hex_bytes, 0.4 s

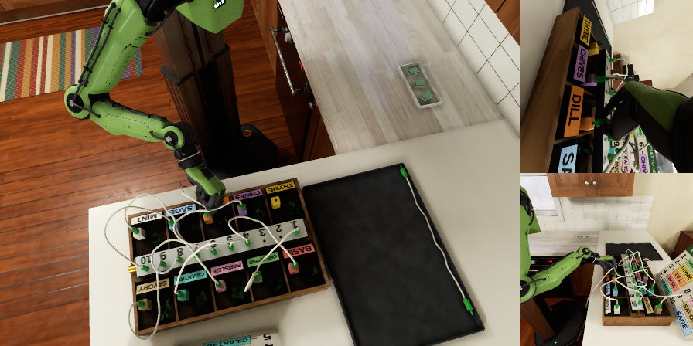R -166 885 307, -21 74 -64, 92 -7 -38, 0, tips 13 36 123, 21 57 126, 7 45 63, -10 43 56. Base. Camera 1934, -2 90 43, 100 2 0

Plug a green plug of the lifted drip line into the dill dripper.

800800800800800800FFF800800800800800800800800800800800800800800800
